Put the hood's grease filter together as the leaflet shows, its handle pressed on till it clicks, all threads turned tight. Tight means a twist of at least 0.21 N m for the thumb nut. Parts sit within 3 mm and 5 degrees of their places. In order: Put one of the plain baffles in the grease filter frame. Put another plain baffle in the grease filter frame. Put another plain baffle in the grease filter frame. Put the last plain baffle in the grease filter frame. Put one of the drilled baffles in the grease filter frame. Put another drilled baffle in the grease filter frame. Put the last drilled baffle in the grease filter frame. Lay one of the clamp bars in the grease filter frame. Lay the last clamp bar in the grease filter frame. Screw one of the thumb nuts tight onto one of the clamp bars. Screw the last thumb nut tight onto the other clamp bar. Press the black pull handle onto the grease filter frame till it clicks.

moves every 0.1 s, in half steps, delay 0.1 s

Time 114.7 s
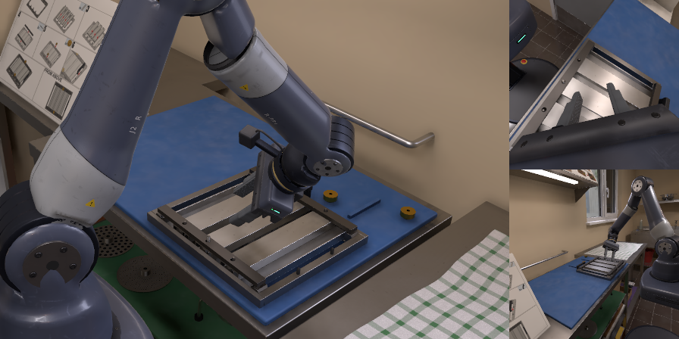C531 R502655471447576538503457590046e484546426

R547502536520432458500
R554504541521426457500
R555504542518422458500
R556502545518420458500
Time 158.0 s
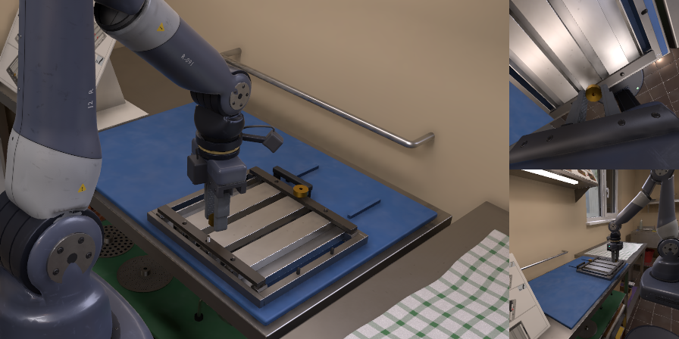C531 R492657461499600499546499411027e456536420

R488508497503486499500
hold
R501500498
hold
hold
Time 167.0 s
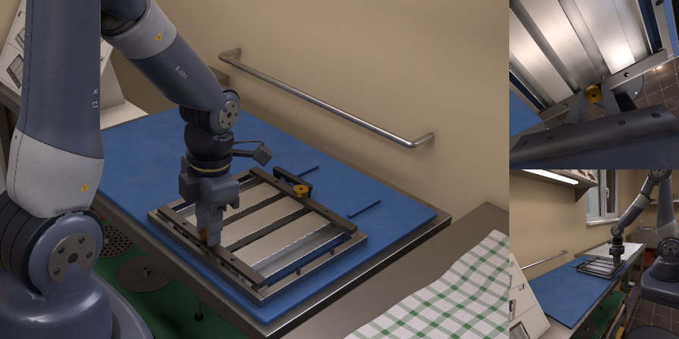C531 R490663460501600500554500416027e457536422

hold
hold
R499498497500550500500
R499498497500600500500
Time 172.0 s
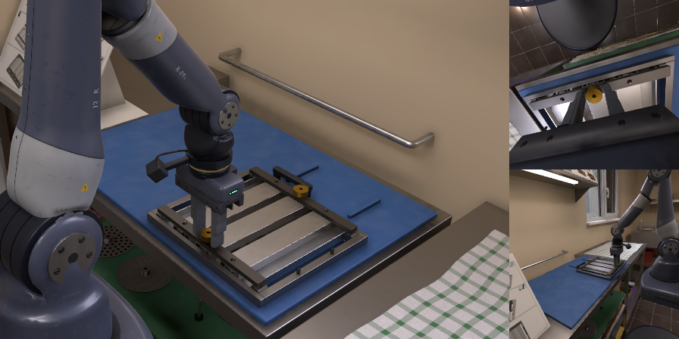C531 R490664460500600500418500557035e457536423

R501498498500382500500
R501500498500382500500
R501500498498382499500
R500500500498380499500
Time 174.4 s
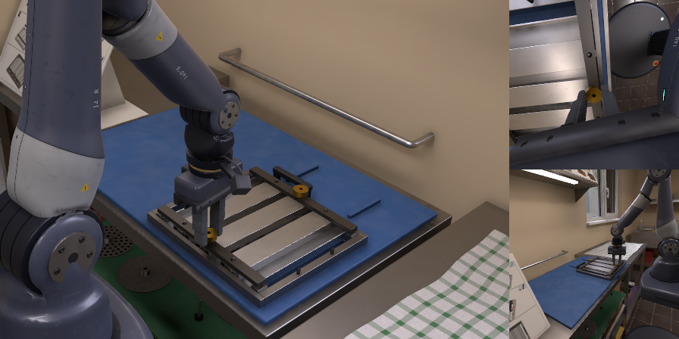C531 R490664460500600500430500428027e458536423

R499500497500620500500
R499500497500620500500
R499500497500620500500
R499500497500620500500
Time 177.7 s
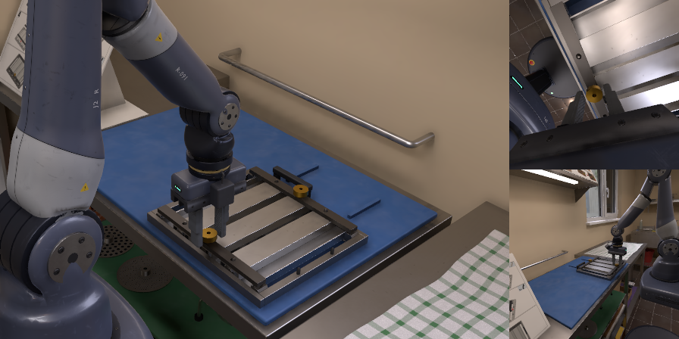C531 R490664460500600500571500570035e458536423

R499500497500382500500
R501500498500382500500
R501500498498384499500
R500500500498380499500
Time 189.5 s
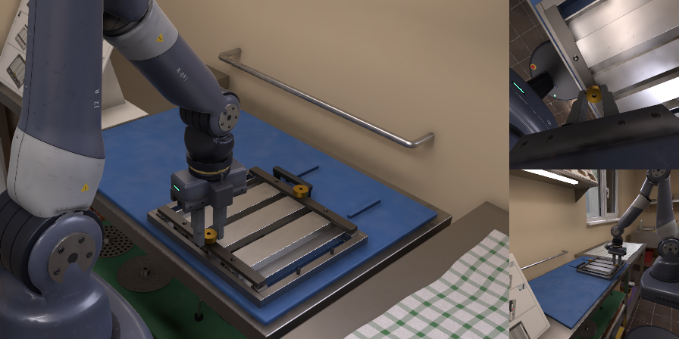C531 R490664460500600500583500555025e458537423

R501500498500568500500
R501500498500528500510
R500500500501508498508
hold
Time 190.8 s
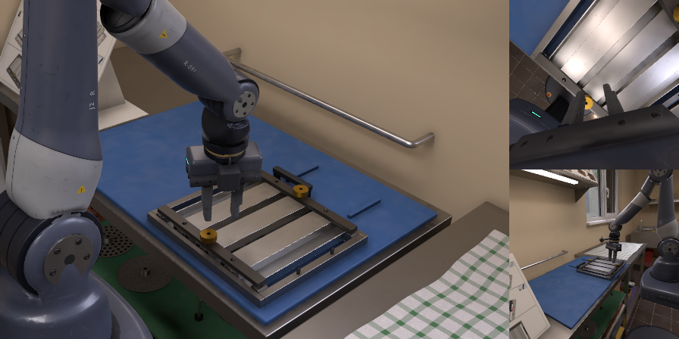C531 R498657472494598519596500528034e463538424

R575494613550466520500
R571494611549466523500
R569494606548468525500
R565498600545470526497
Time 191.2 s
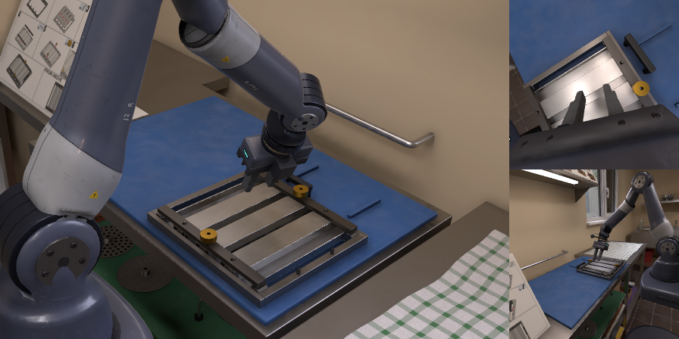C531 R512656493474586544587501549034e479545433

R553504583536474526497
R542510569529478523497
R530520550521484517500
R518526528513490510500
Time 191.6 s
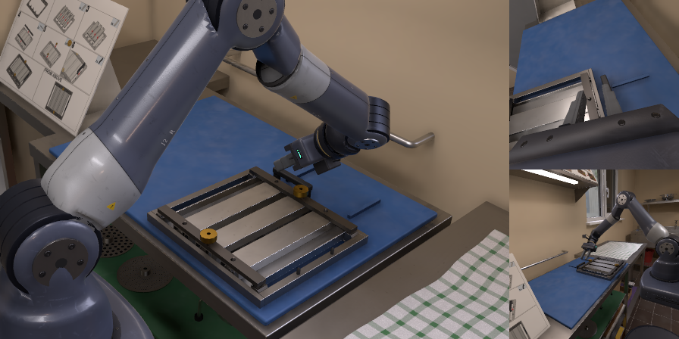C531 R524657512450565557575501566031e500564443

R507516512508496506500
R501504503504498502500
hold
hold
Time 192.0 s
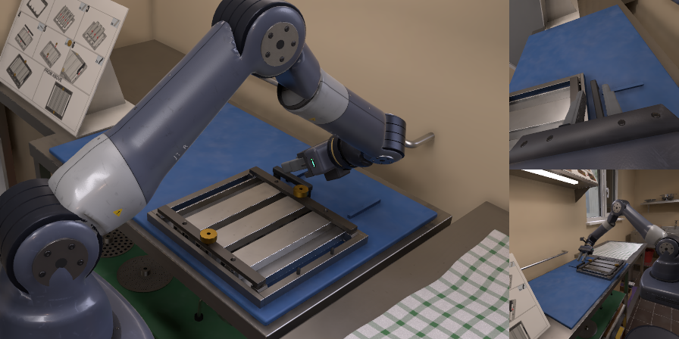C531 R527661516444558558572500569031e506572447

hold
hold
R498498499
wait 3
R496500498
R496504498
R498508499
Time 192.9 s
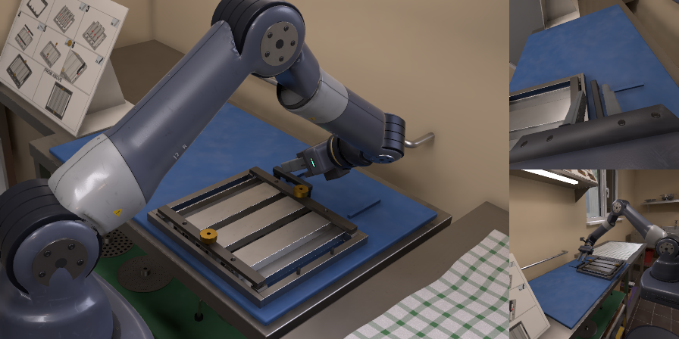C531 R526661516444559558572500569031e505572447

R499514497
R499516497
R499518497
R498516499
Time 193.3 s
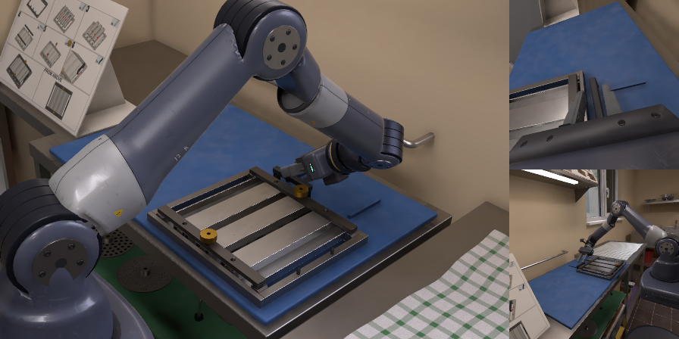C531 R526664516444559558572500569031e506573447

R498512499
hold
hold
R499498497500502500469
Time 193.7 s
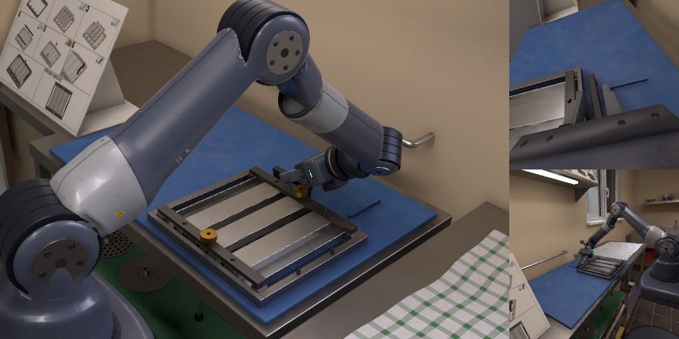C531 R526666517444559558572500569031e507575448

hold
hold
hold
hold
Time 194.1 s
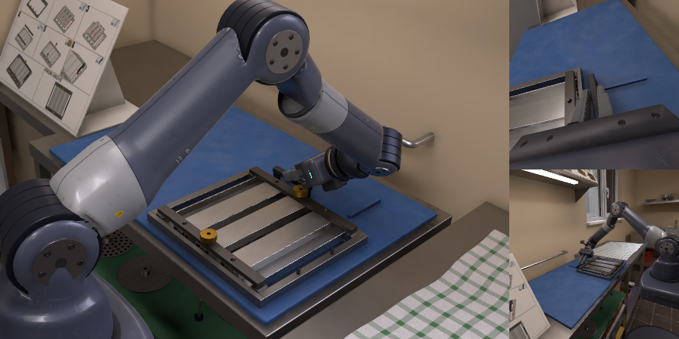C531 R526666516444559559573500569013e507574448

hold
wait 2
R498474499
R498448495
R500432482501512498500
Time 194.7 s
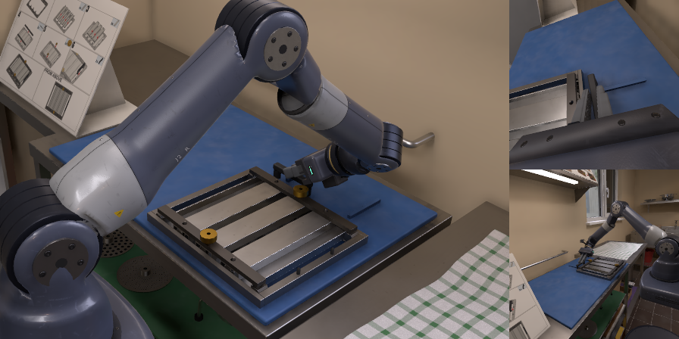C531 R526663517444559559573500569013e507573447

R503426466500526500500
R506436445500542500500
R510458432500552500500
R511474426500556500500
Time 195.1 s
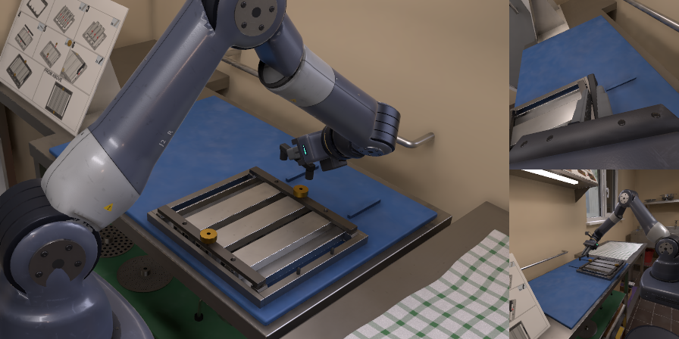C531 R527649508460559570587500550013e498559438

R510484423500558500500
R511492421500560500500
R513496417498560499500
R511500417498560499500
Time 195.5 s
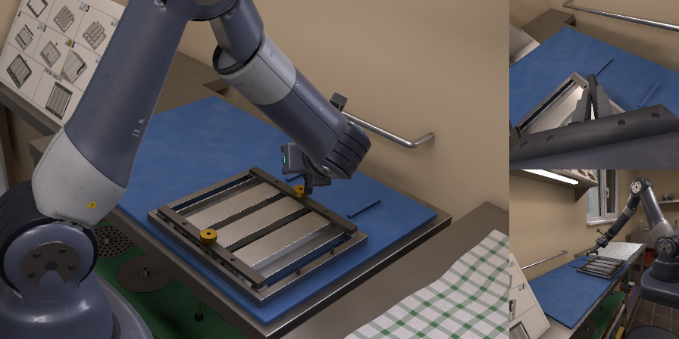C531 R530647491494558581600500507013e487547425

R511500417500558500500
R512502415500558500500
R512506415498560499500
R511510421498556499500
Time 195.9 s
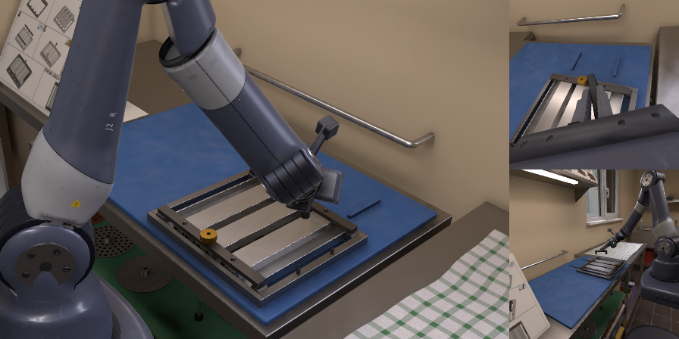C531 R533647473529559576593500464013e476540417

R509514425500552500500
R508522433500546500500
R507530444500538500500
R506536463498524499500
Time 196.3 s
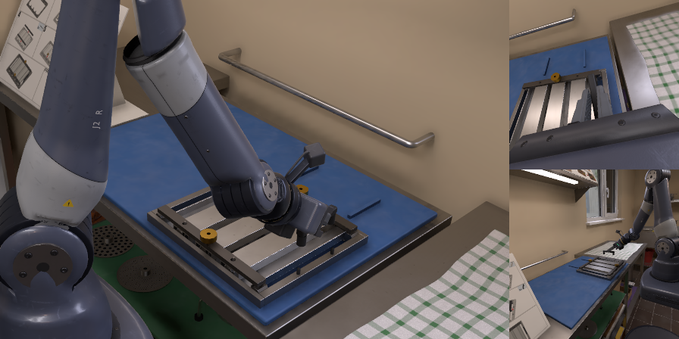C531 R534652456556559558572500431013e472539414

R505536480498512499500
R502524492500506500500
R501508498
hold
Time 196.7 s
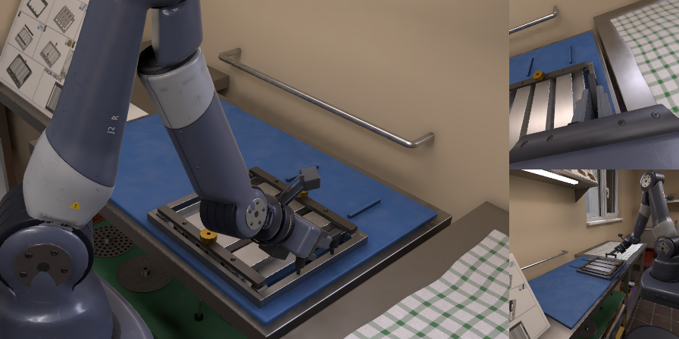C531 R535657453560559554568499426013e478541415

hold
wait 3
R499500502
hold
hold
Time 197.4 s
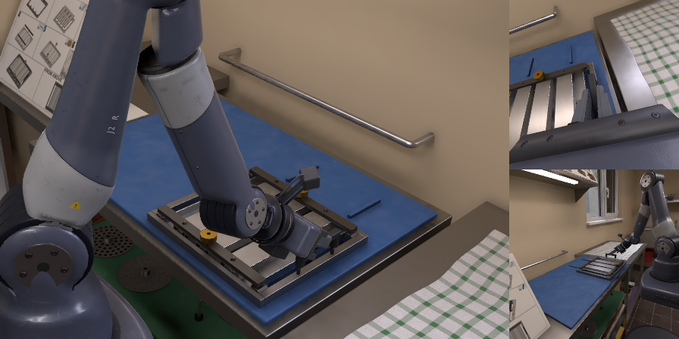C531 R535657454560559554568499426013e478541416

hold
R500498500498500504500
R502498501495500506500
R501498503494500508500
R501498503495500506500
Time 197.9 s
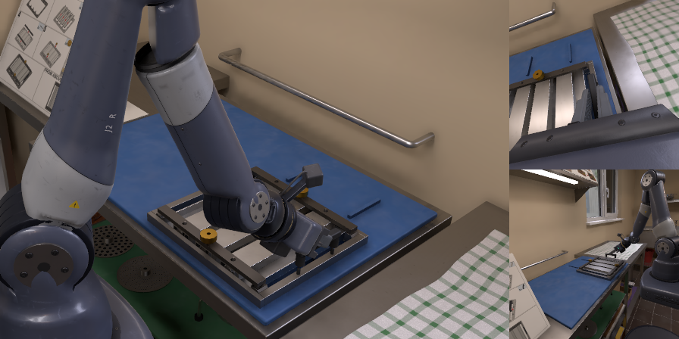C531 R535657454558562553568500426013e476540416

R500498500496500505500
hold
hold
hold
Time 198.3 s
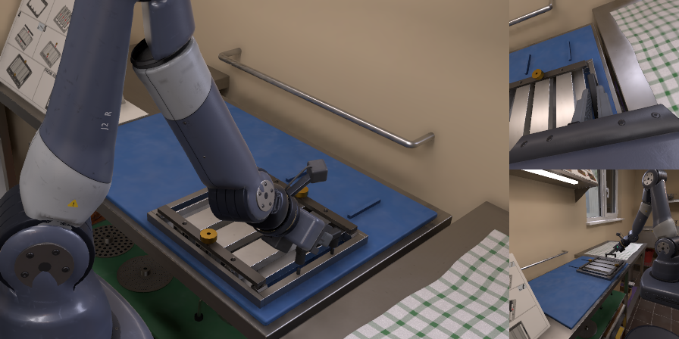C531 R535657454556565551568500426013e474540416

R500500500
R500502500
R500504500503500499500
R500506500
R500508500500500500500
R498510499
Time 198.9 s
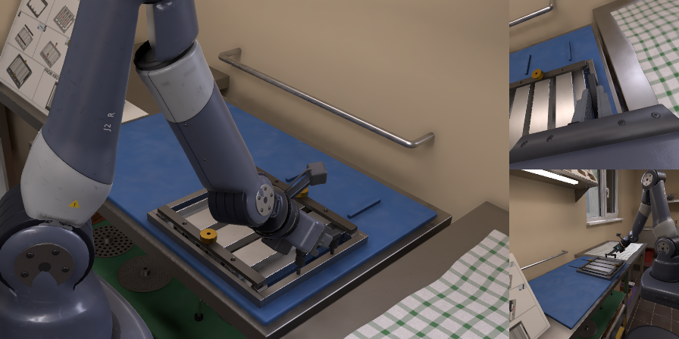C531 R535658454556564552568501426013e475540416

R498510499
R501508498
R500508500
R500510500
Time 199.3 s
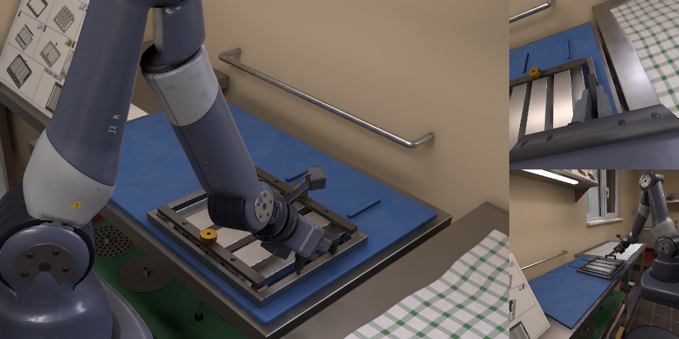C531 R535660454556565552568500426013e478541417

R500508500
hold
R500502500
hold
hold
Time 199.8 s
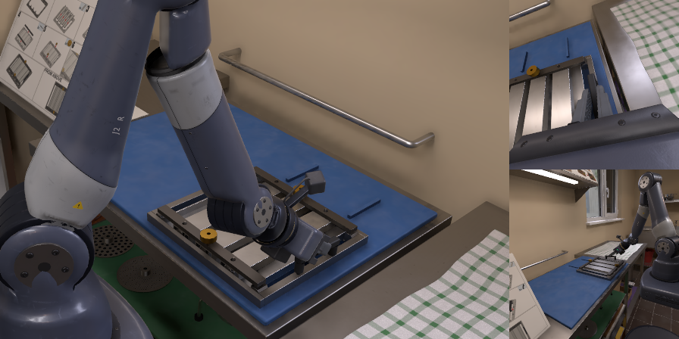C531 R535661454556564552568500426013e480542417

R500504500
R500506500
R500508500
R500510500
R500514500
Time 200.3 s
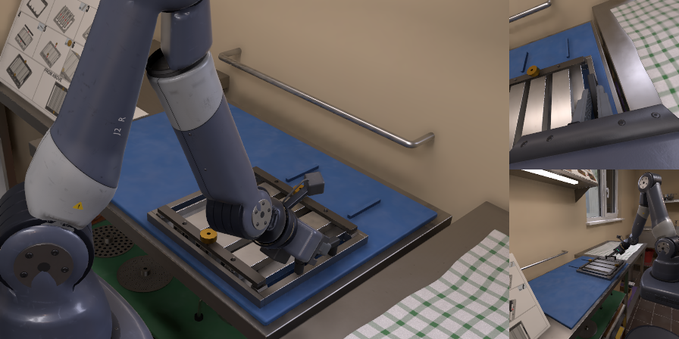C531 R535661454557563553568500426013e481542417

R500514500
R502514501
R502518501
R502520501
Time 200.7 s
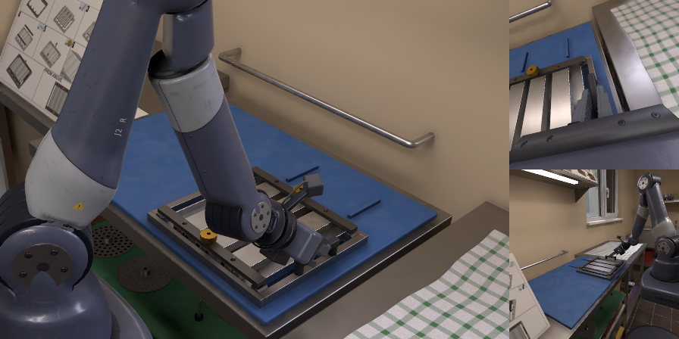C531 R535662454557563553568500426013e482543417

R502520501
R502500501500500500500
R502502501499500502500
hold
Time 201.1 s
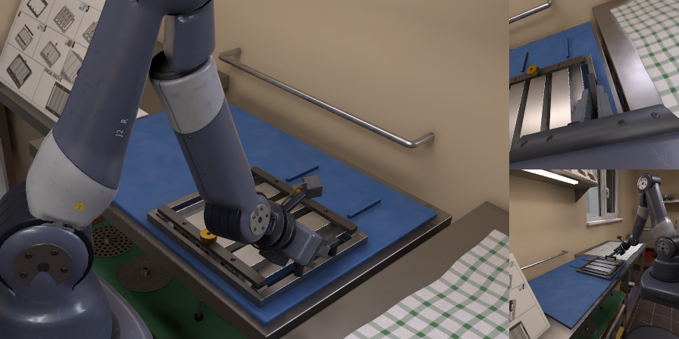C531 R535662454557563553568501426013e482543417

hold
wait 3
R504502502496500503500
hold
R502500501
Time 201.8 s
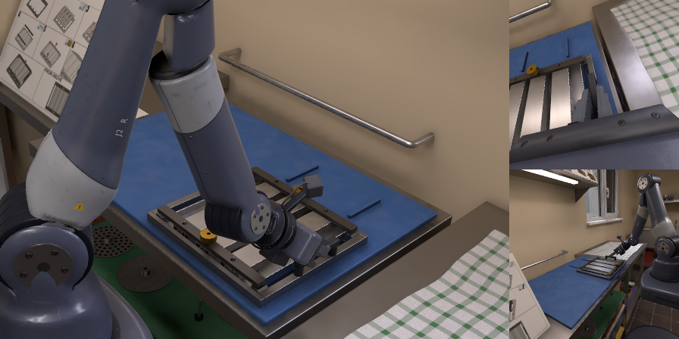C531 R535662454557563553568500427013e481543417

hold
hold
R502498501
hold
R500500500500500500500
R502500501
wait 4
R502500501499500502519
hold
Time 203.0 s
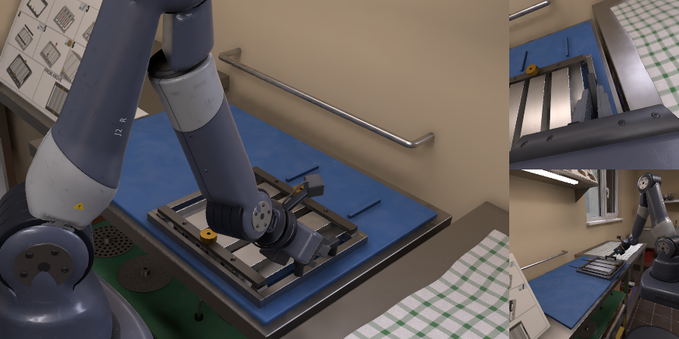C531 R535662454556564552568500427013e481543417

hold
R500500500
R500498500
R500488500
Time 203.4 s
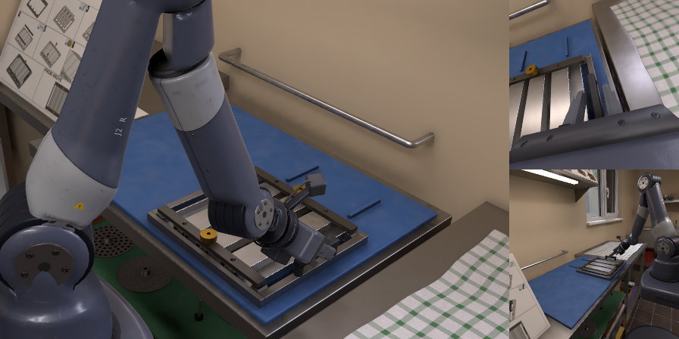C531 R535662454556565552568501427032e481543417

R498474499
R496460498
R494448495500500500528
R488436488
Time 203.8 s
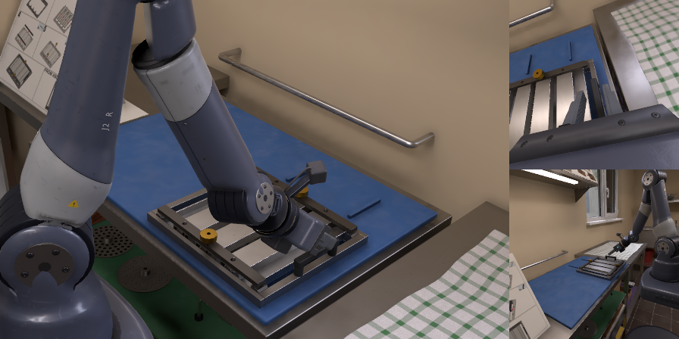C531 R535656454556565552568501427032e474540415

R480424482
R473424474
R468430469
R471448473
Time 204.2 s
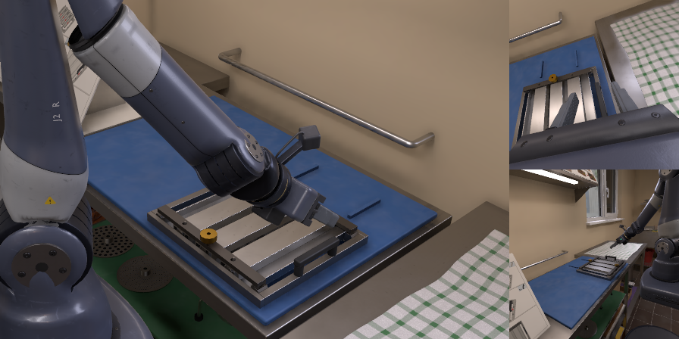C531 R530640450556564552568500426060e452534409

R475462477
R488482488
R497494496
hold
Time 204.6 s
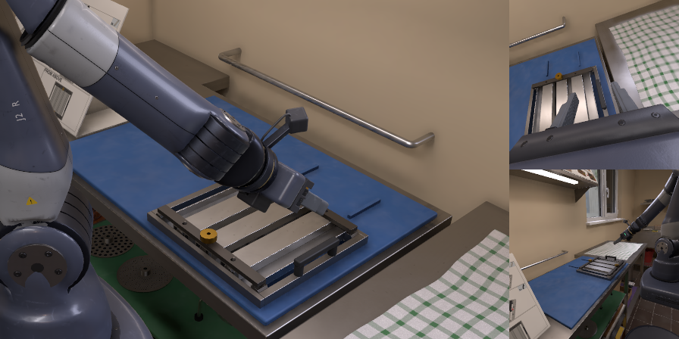C531 R526633446556565552568501427060e436534406

hold
R500500500
hold
hold
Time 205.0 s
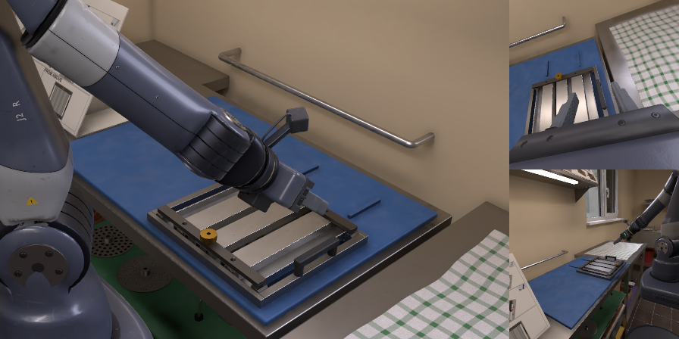C531 R526633446556565552568501427060e436534406

hold
hold
hold
hold
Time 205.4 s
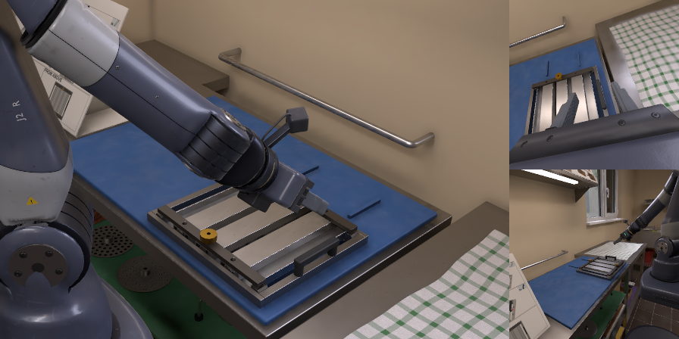C531 R526633446556565552568501427060e436534406

done
